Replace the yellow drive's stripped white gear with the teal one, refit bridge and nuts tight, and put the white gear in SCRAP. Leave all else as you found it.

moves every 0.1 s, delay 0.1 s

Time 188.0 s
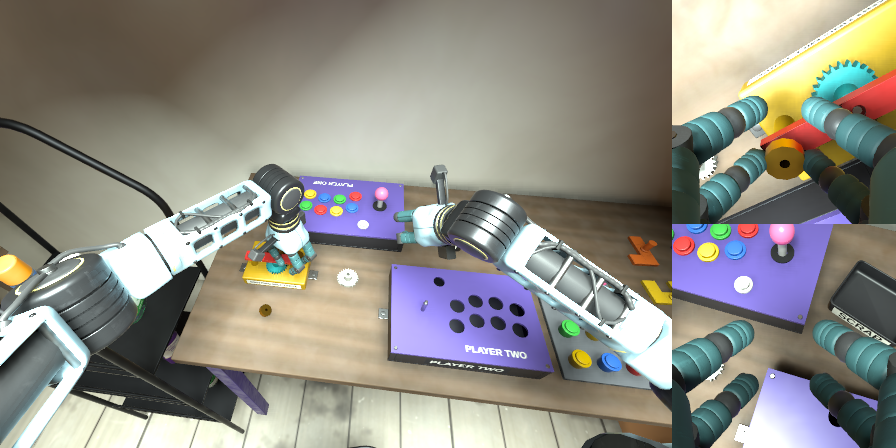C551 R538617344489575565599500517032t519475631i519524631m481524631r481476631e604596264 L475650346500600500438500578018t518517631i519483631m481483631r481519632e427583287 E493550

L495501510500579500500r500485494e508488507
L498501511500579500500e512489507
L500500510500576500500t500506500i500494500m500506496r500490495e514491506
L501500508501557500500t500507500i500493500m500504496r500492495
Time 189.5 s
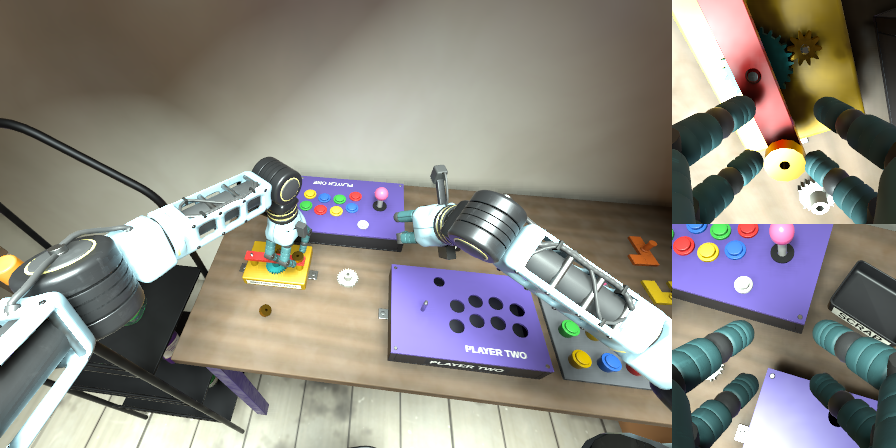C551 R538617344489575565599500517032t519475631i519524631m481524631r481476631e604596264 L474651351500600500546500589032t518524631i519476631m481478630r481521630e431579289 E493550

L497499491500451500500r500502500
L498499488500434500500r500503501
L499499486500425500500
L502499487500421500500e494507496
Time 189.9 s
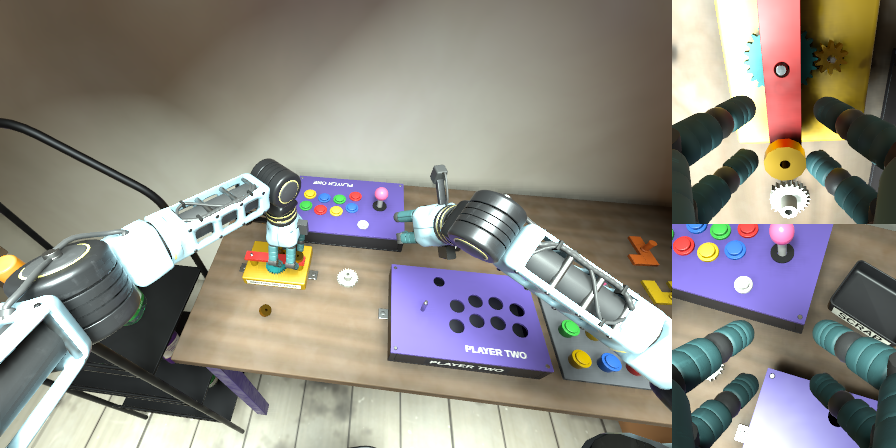C551 R538617344489575565599500517032t519475631i519524631m481524631r481476631e604596264 L474651348500600500499500600032t518524631i519476631m481476631r481523630e428581288 E493550

L504499488500420500500
L507499489500420500500
L509499491500420500500
L511500493500419500500
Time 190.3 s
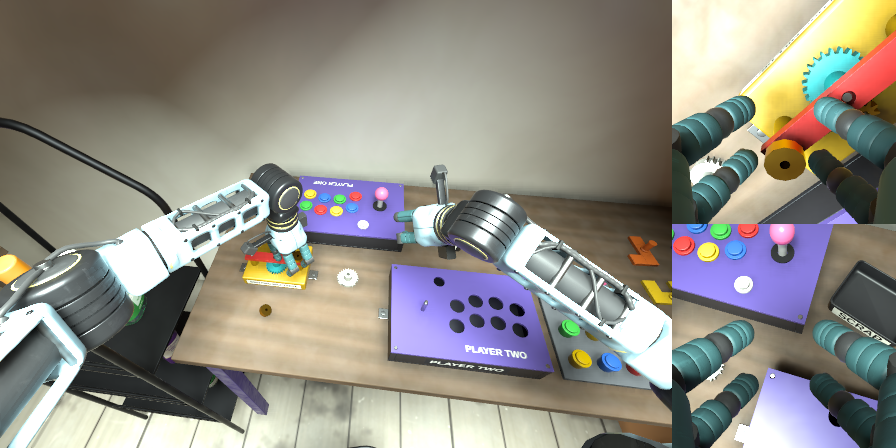C551 R538617344489576565599500517032t519475631i519524631m481524631r481476631e604596264 L475651345500600500424500565032t518524631i519476631m481476631r481524631e427584286 E493550

L512499496500419500500
L512500498500419500500
L511499501500420500500e516505500
L511500503500420500500e517503500
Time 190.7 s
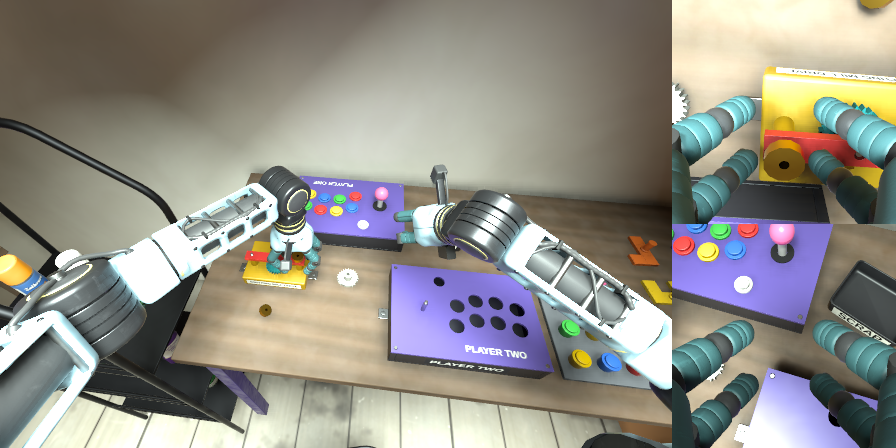C551 R538617344489576565599500517032t519475631i519524631m481524631r481476631e604596265 L479651344500600500401500483032t518524631i519476631m481476631r481524631e431587286 E493550

L509499506500420500500
L508499508501420500500
L506499510501420500500
L503499510501420500500
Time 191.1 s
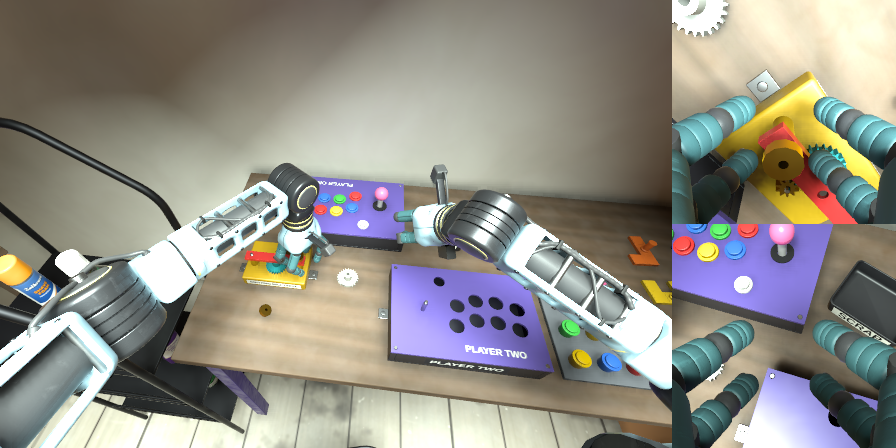C551 R538617344489576565599500517032t519475631i519524631m481524631r481476631e604596264 L482650346500600500448499414032t518524631i519476631m481476631r481524631e437587286 E493550

L500499511501420500500
L497499511501420500500
L495499510501420500500
L493500509501419500500e510497501
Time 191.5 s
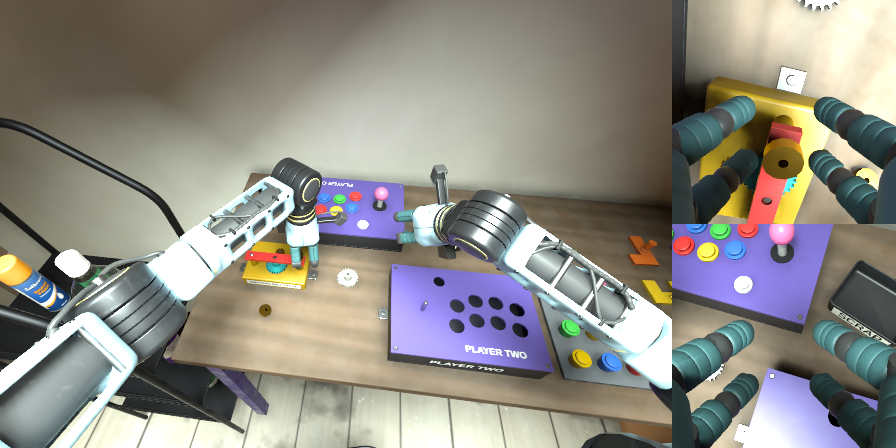C551 R538617344489575565599500517032t519475631i519524631m481524631r481476631e604596265 L482650350500600499532500405032t518524631i519476631m481476631r481524631e442587286 E493550

L490500507501419500500e505498501
L489500505501420500500
L487499503500420500500
L487499500500420500500
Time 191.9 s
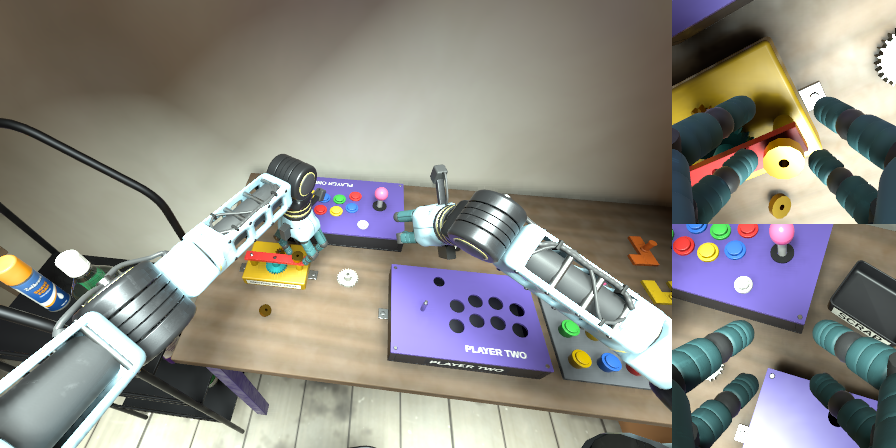C551 R538617344489575565599500517032t519475631i519524631m481524631r481476631e604596264 L480651353500600500593500463032t518524631i519476631m481476631r481524631e443587286 E493550

L487499498500420500500
L487499495500420501500
L488500493500424501500t500496500i500505500m500505500r500495500
L491499494500445501500e496508495
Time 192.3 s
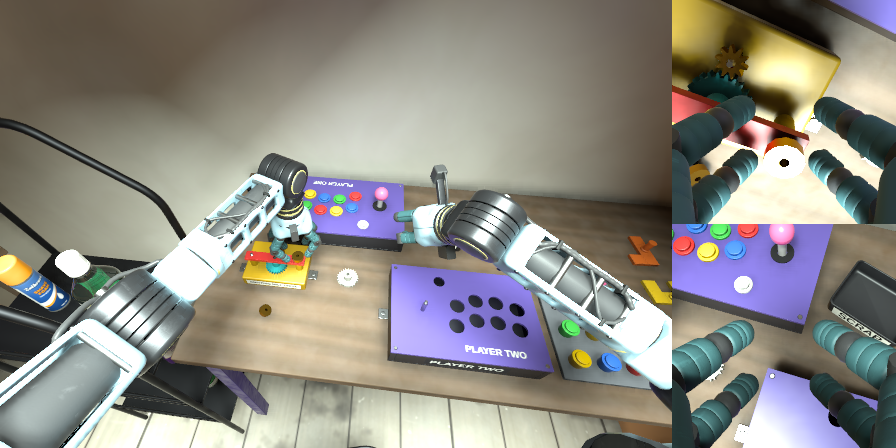C551 R538617344489575565599500517032t519475631i519524631m481524631r481476631e604596264 L476650353500600500589500546032t518524631i519476631m481476631r481524631e442591283 E493550

L495499497500473500500t500496500i500505500m500505500e497502498
L500499500500511500500i500501500m500501500r500499500e500495504
L505499503500543500500t500492497i500514495m500514495r500485495
L509500503500565500500t500481492i500530485m500530485r500469485
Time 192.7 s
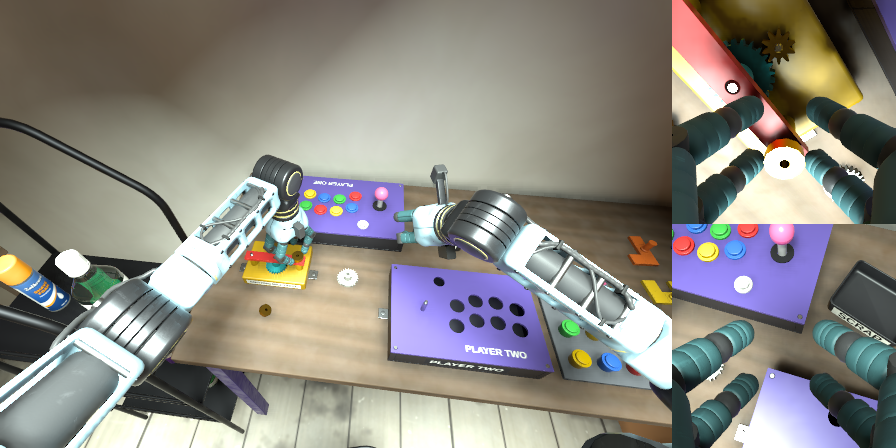C551 R538617344489575565599500517032t519475631i519524631m481524631r481476631e604596265 L475650352500600500575500567022t518520631i519481631m481480631r481521631e442591284 E493550

L510499503501575500500t500474486i500539473m500541473r500457472
L511499500500578500500t500483491i500525483m500537477r500462476
L512499498500579499500t500510505i500484507m500500501r500499501
L511499495500580499500i500483507
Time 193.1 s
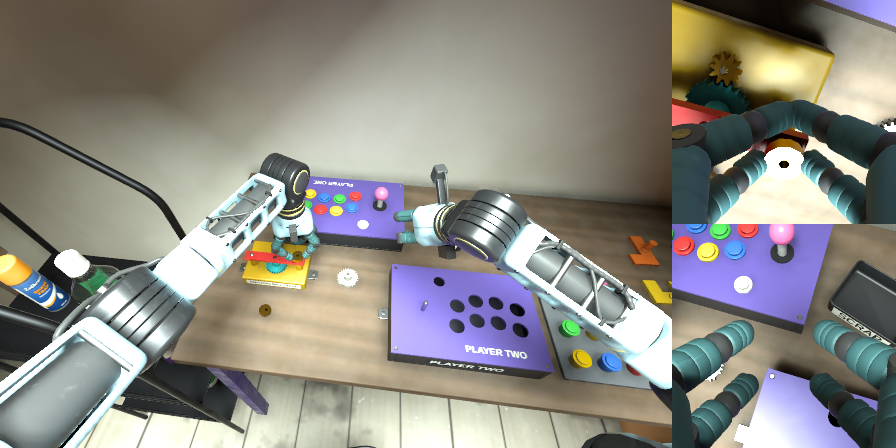C551 R538617344489575565599500517032t519475631i519524631m481524631r481476631e604596264 L478650353499600500600501495000t519508626i519498624m481483630r481518630e444588285 E493550

L510499493500580499500r500499501e497494503
L508499491500580499500m500502500
L507499489500580500500m500503500
L504500487500580500500m500504500r500497499
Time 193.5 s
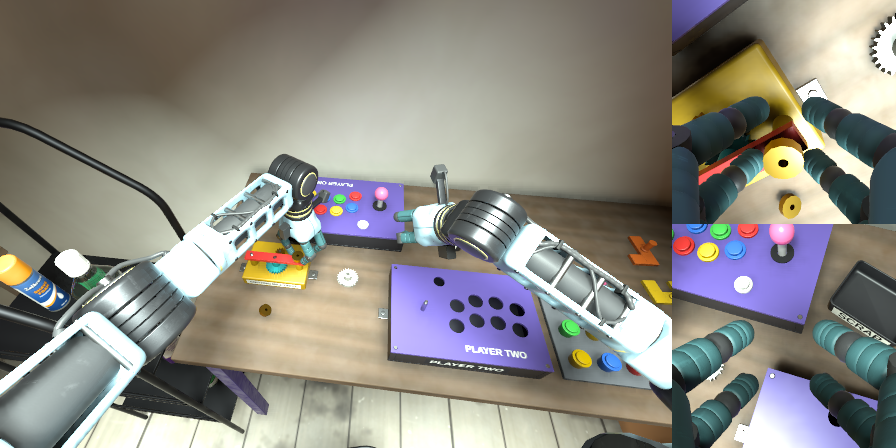C551 R538617344489575565599500517032t519475631i519524631m481524631r481476631e604596265 L482650352500600500561500421019t518518631i519483630m481480632r481520632e442587286 E493550

L502500486500580500500r500496499
L499500486499580500500t500499500i500501501m500505499
L496500486499580500500r500495499
L494499487499580500500e482496501
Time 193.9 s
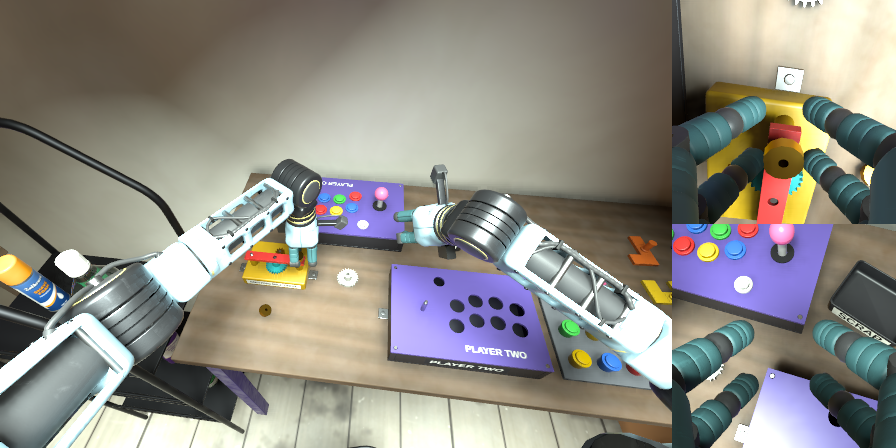C551 R538617344489575565599500517032t519475631i519524631m481524631r481476631e604596265 L483650348499600500480500402019t518518631i519482631m481481632r481519632e437588286 E493550

L492500488499580500500m500506498r500495498e480494501
L489500490499580500500r500494498
L488500492499580500500
L487499495499580500500m500507498r500494498
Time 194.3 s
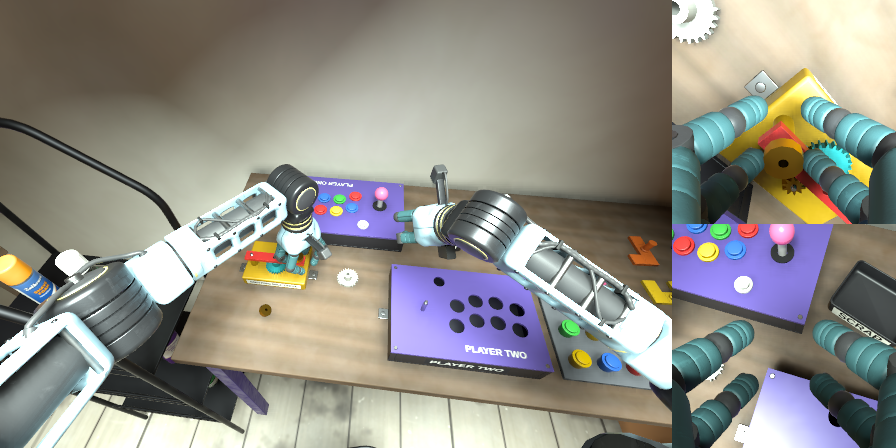C551 R538617344489576565599500517032t519475631i519524631m481524631r481476631e604596264 L480650345499600501413500452018t518517631i519483631m481481632r481519632e431586286 E493550

L487499498499580500500
L487499500499580500500m500507497
L488499503500580500500m500508497r500493498
L489499505500580500500r500493497
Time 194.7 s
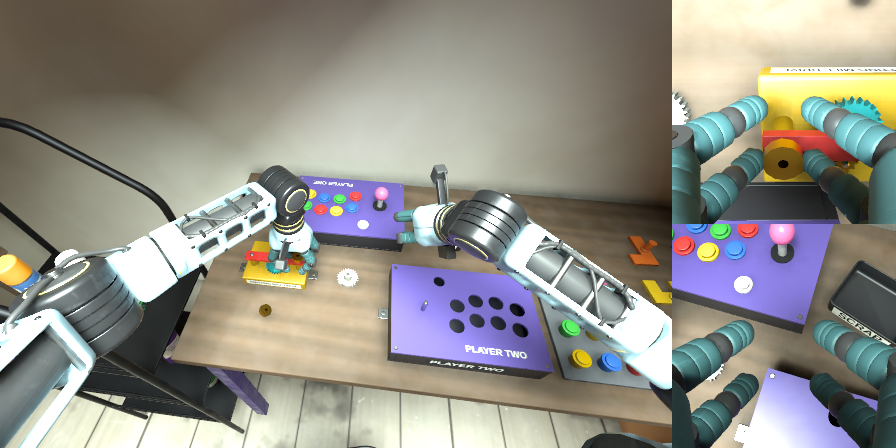C551 R538617344489575565599500517032t519475631i519524631m481524631r481476631e604596264 L477650344500600500406500535018t518517631i519483631m481481632r481519632e427584286 E493550

L490499507500580500500r500492497
L492499509500580500500m500508497
L495499511500580500500e508487507
L498499511500580500500r500491497
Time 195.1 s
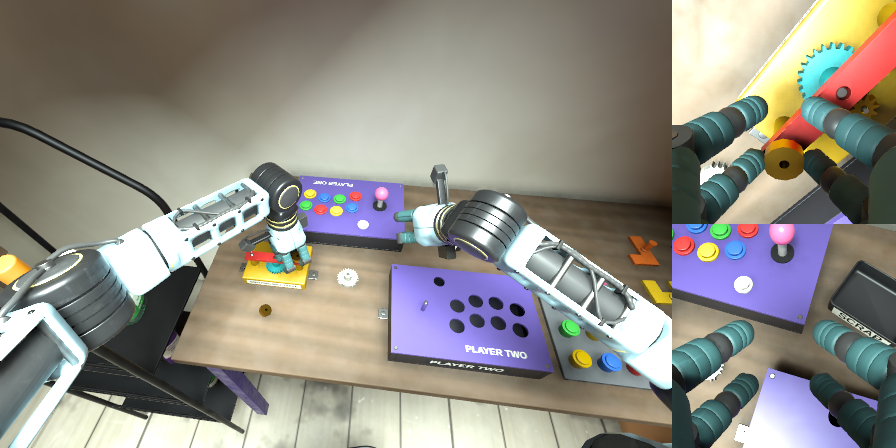C551 R538617344489575565599500517032t519475631i519524631m481524631r481476631e604596264 L474651347500600500465500594018t518517631i519483631m481481631r481519631e428581288 E493550

L500499511500576500500t500506500i500494500m500502498r500497498
L501499508500558500500t500507500i500493500m500500498r500499498
L500499504501535500500m500500498r500500498
L500499501501517500500m500499499r500500499
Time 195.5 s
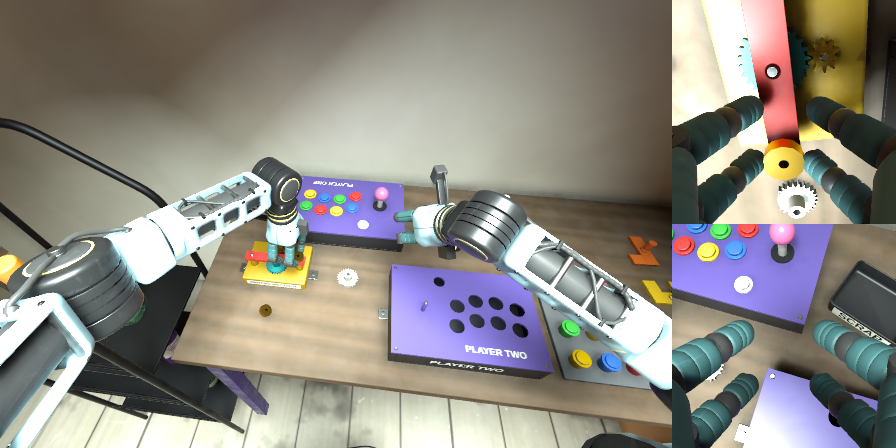C551 R538617344489576565599500517032t519475631i519524631m481524631r481476631e604596264 L474651350500600499538501592029t518523631i519478632m481480630r481520630e431579289 E493550

Lr500501499
L499499499m500499500
Lm500498501r500501500
Lm500497501r500502501
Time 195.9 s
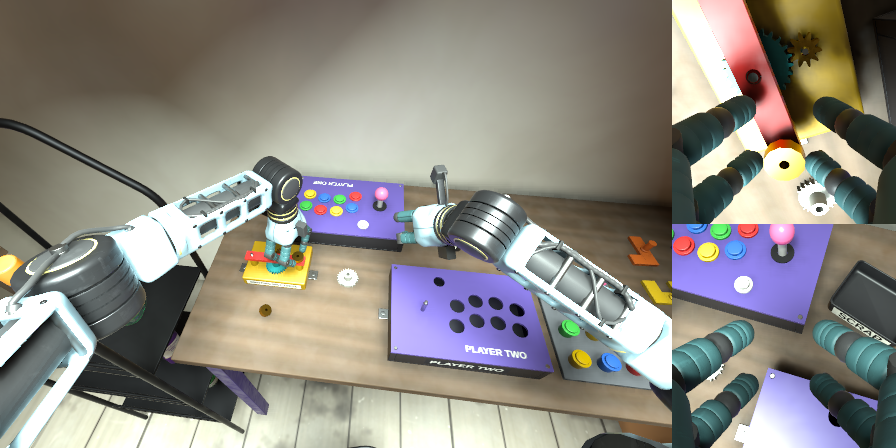C551 R538617344489576565599500517032t519475631i519524631m481524631r481476631e604596264 L474651351500600500547500588032t518524631i519476632m481478630r481522630e431579289 E493550

Lm500497501
Lr500502501
L499499498500499500500
L499499497500494500500
L498499494500474500500
L498499491500451499500
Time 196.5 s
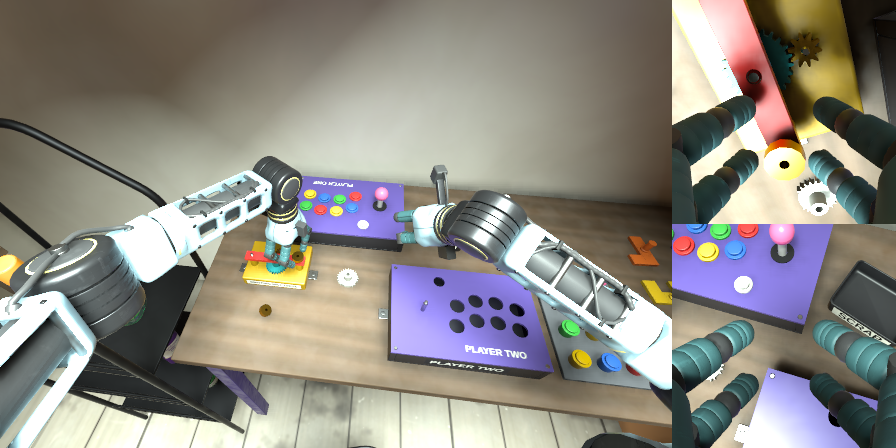C551 R538617344489575565599500517032t519475631i519524631m481524631r481476631e604596264 L474651351499600500544500590032t518524631i519476632m481476631r481524631e430579289 E493550

L498500488500433499500
L499500487500425500500e491507495
L502499487500422500500e494506496
L505499488500420500500e497507496
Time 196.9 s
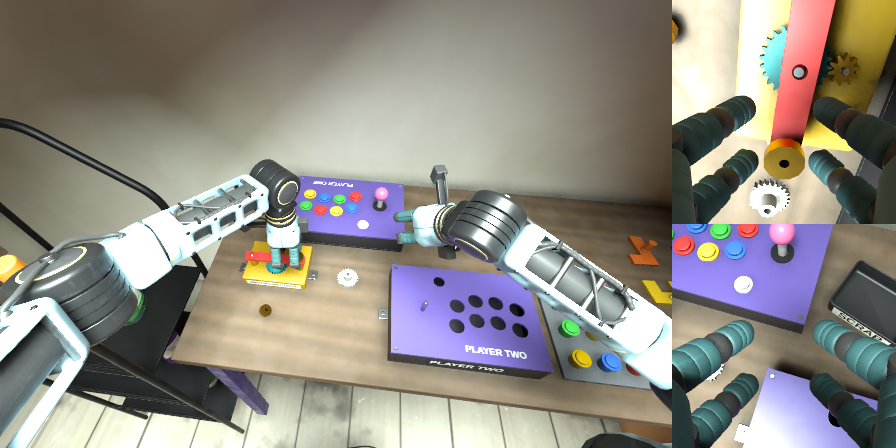C551 R538617344489575565599500517032t519475631i519524631m481524631r481476631e604596264 L474651348500600500477500597032t518524631i519476632m481476631r481524631e427581288 E493550

L507499489500420500500e501508497
L509499490500419500500
L510500493500419500500
L512499496500419500500
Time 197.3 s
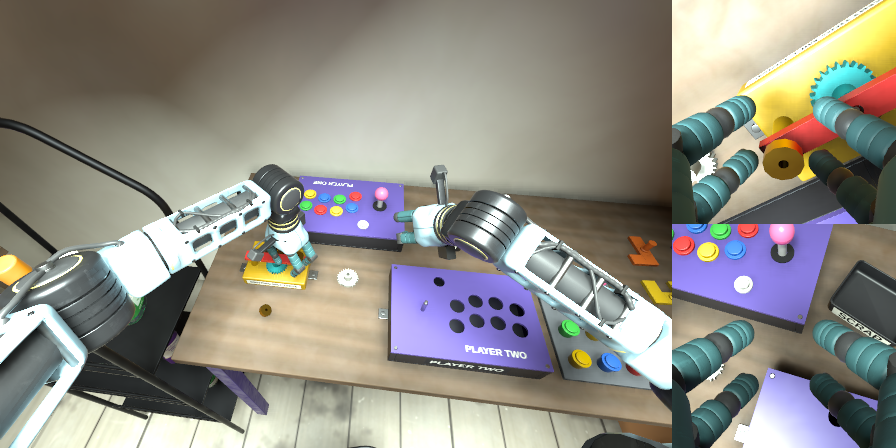C551 R538617344489576565599500517032t519475631i519524631m481524631r481476631e604596264 L476651345500600500411500546032t518524631i519476632m481476631r481524631e427584286 E493550

L512500498500420500500
L512500501500420500500
L511500503500420500500
L509499506501420500500e519503501
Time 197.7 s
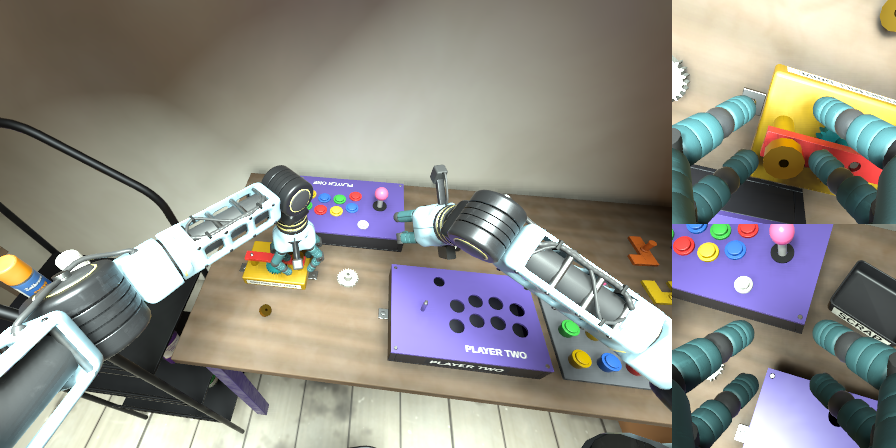C551 R538617344489576565599500517032t519475631i519524631m481524631r481476631e604596264 L480651345499600500407499463032t518524631i519476632m481476631r481524631e432587286 E493550

L507499508501420500500e518501501
L505499509501420500500e519499502
L503500510501419500500e519499501
L501500511501419500500
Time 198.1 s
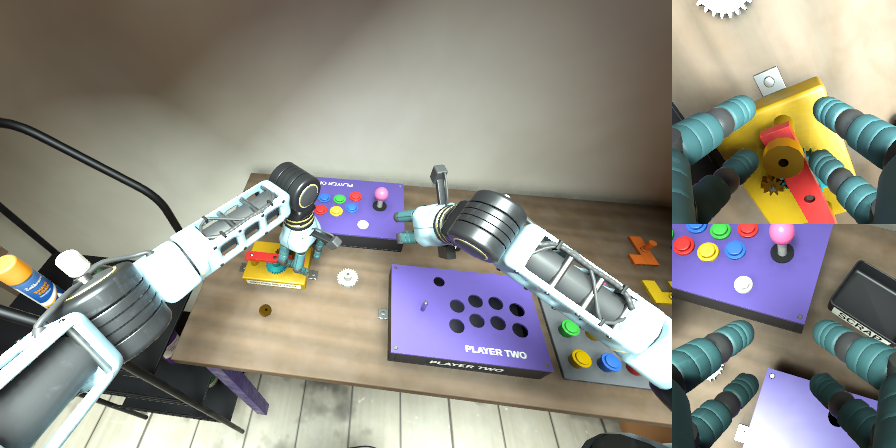C551 R538617344489575565599500517032t519475631i519524631m481524631r481476631e604596264 L482651347500600500468500405032t518524631i519476632m481476631r481524631e438587286 E493550

L498500511501420500500
L495499510501420500500
L492499509501420500500
L490499507501420500500
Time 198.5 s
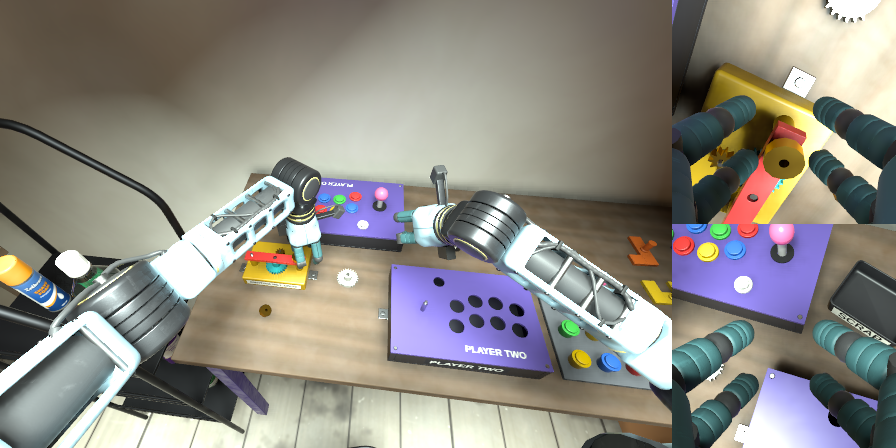C551 R538617344489576565599500517032t519475631i519524631m481524631r481476631e604596264 L482651351500600500552500414032t518524631i519476632m481476631r481524631e443587286 E493550

L489499505501420500500
L488500503500420500500e500502499
L487500500500420500500e497504498
L486499498500420500500e495507496
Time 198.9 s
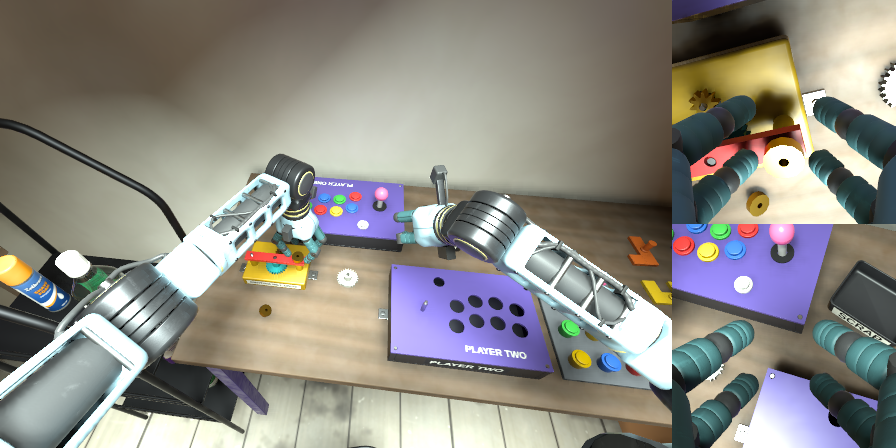C551 R538617344489575565599500517032t519475631i519524631m481524631r481476631e604596264 L479651353500600500599500484032t518524631i519476632m481476631r481524631e443588285 E493550

L487499495500420500500e494511494
L488499493500424500500t500495500i500506499m500504500r500496500e495513492
L491499494500444501500e497509494
L495500496500472501500t500495500i500506500m500504500r500496500e499503498
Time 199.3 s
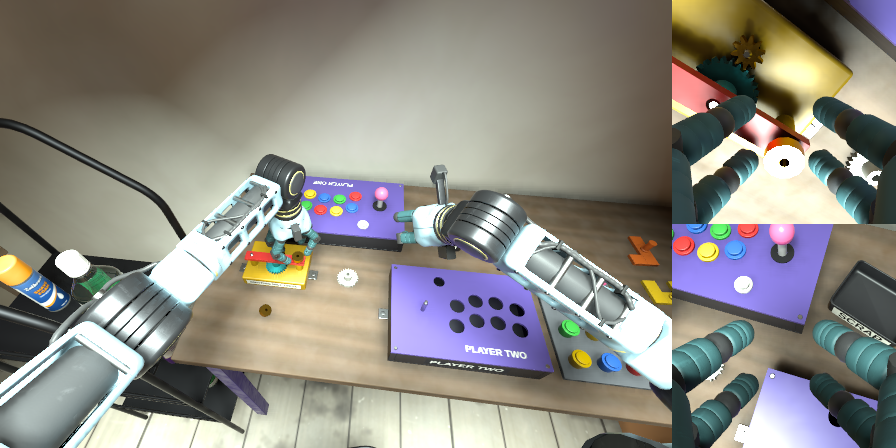C551 R538617344489576565599500517032t519475631i519524631m481524631r481476631e604596264 L475650352501600500578500562027t518522631i519478631m481478631r481522631e441592283 E493550

L501500500500511501500t500497500i500503500m500504500r500496500
L505500503500543500500t500493497i500511496m500511496r500489496
L509499504500565500500t500484493i500524488m500524489r500475489
L510499503500575500500t500480490i500530483m500531483r500468483
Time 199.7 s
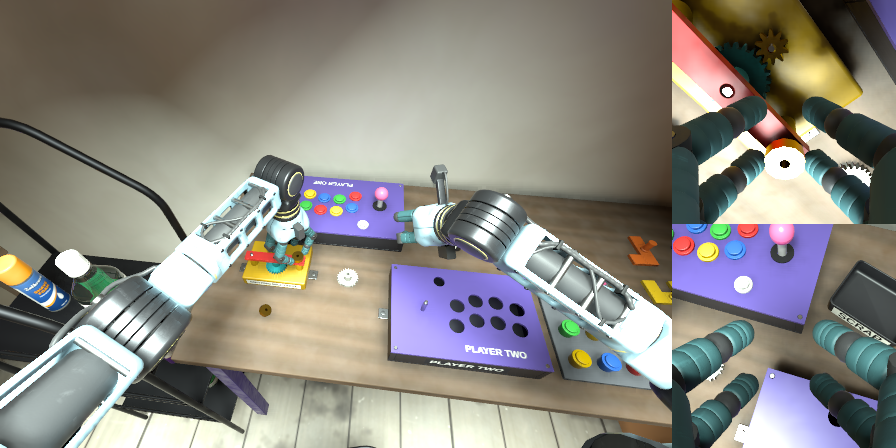C551 R538617344489576565599500517032t519475631i519524631m481524631r481476631e604596264 L476651353500600500584501554011t518515629i519487629m481482630r481519630e442590284 E493550

L511498500500578499500t500489495i500518490m500527487r500472487
L512498498500579499500t500510504i500486506m500500501r500499501
L511498495500580499500t500510505i500485507m500500502
L510499493500580499500t500509504e498495503
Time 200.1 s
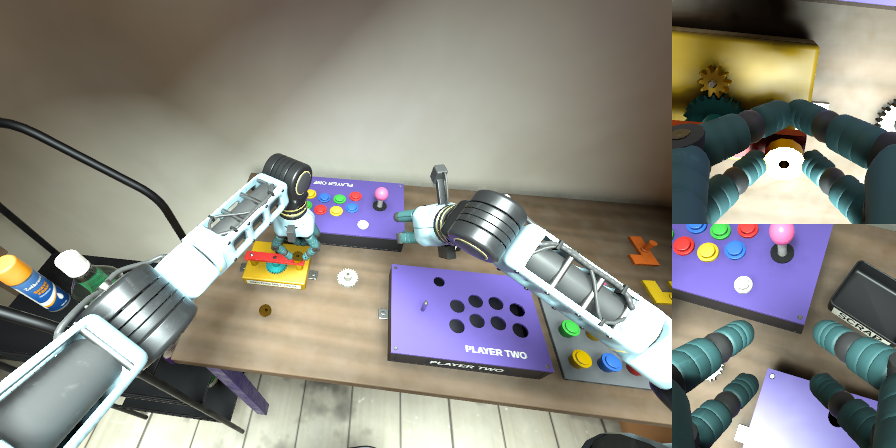C551 R538617344489576565599500517032t519475631i519524631m481524631r481476631e604596264 L479651353500600500597500474003t519512629i519493627m481481631r481519631e444587286 E493550

L508500490500580499500e494497502
L507500489500580500500t500501500m500503500r500497500e491498501
L504500487500580500500i500499500m500504500
L502500487500580500500m500504499r500496500
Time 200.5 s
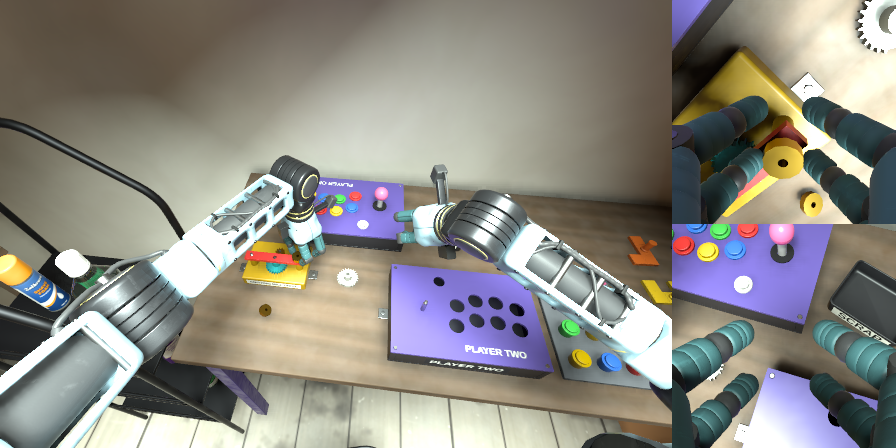C551 R538617344489575565599500517032t519475631i519524631m481524631r481476631e604596265 L482651351500600500543500410019t518518631i519483631m481480632r481519632e441587286 E493550

L499499486499580499500m500505498
L497500486499580500500r500495499
L494500487499580500500m500505498
L492500488499580500500m500506498r500495498
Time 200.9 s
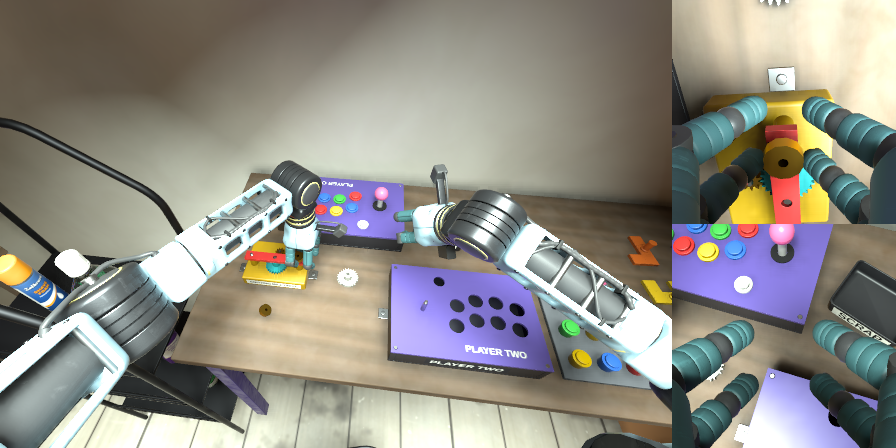C551 R538617344489575565599500517032t519475631i519524631m481524631r481476631e604596265 L482651347500600500460500408019t518518631i519483631m481480632r481519632e436588286 E493550

L490499490499580500500r500494498e482493502
L488500492499580500500
L487500495499580500500m500507498r500494498
L487499498499580500500
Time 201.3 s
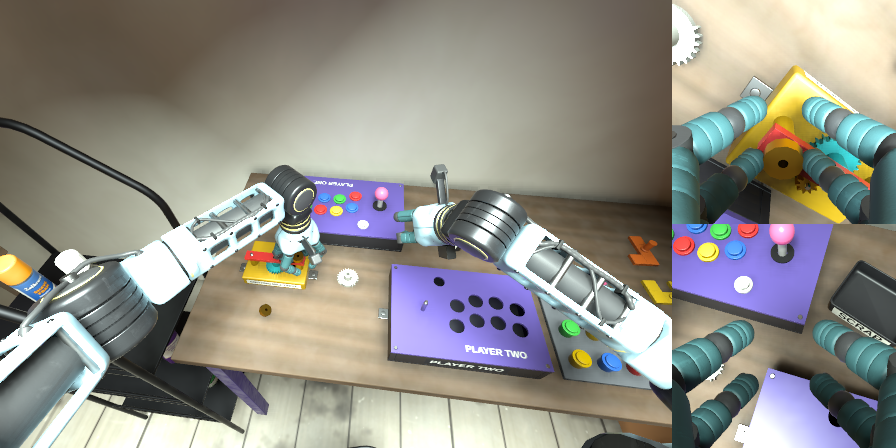C551 R538617344489576565599500517032t519475631i519524631m481524631r481476631e604596264 L479651344499600500404500471019t518518631i519483631m481480632r481519632e430586286 E493550

L487499500500580500500m500508497
L488499503500580500500r500493498
L489500505500580500500m500508497r500493497
L490499507499580500500m500508497
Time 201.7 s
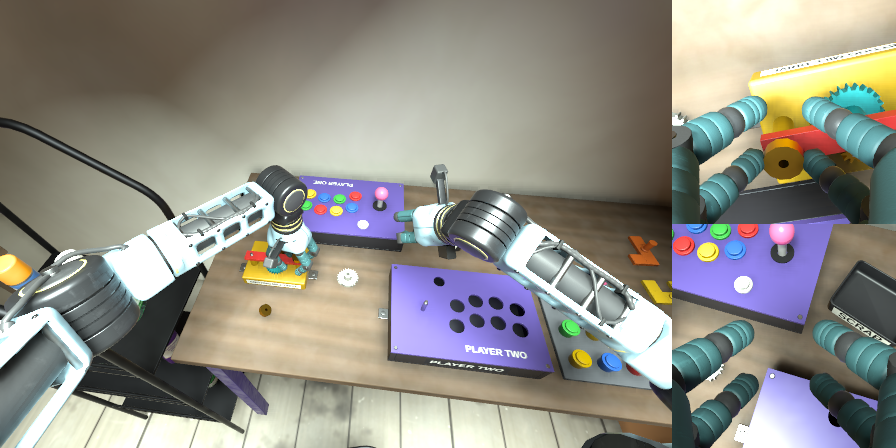C551 R538617344489575565599500517032t519475631i519524631m481524631r481476631e604596264 L476651345500600500415500553019t518518631i519483631m481481631r481519632e427583287 E493550

L493499509500581500500m500509497r500492497
L495499511500581500500e508488507
L497499511500580500500e511488507
L500499511500576500500t500506500i500493500m500502498r500498498e514488507
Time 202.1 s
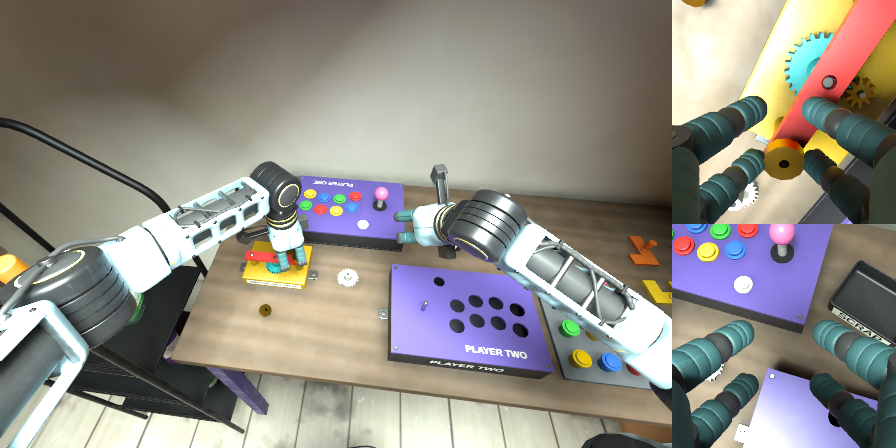C551 R538617344489575565599500517032t519475631i519524631m481524631r481476631e604596264 L474651348500600500486500599019t518518631i519483631m481481631r481519631e429580288 E493550

L501499508500557500500m500501498r500499498
L500499504500535500500t500505500m500500498r500500498
L500499501501517499500m500500499r500500499
Lm500499499r500501499
